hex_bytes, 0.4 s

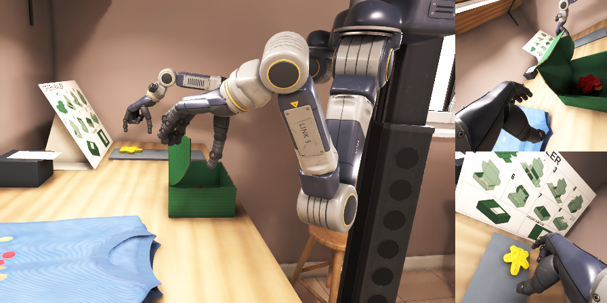R -337 232 1244, 1 100 -1, -100 1 8, 55, tips 15 -1 124, 15 94 125, 6 43 74, -10 40 66, -21 39 59. L -54 138 578, -25 95 18, 78 31 -54, 78, tips 15 0 125, 21 -93 126, 4 -93 126, -12 -94 121, -27 -93 108. Base. Camera 331, 2 23 97, 100 -7 0

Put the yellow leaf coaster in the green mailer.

7958A28067F87FE8386D180080080080080080080080080080080080080080080080080080080080080031B800800800800800800800800800800800800800800800800800800
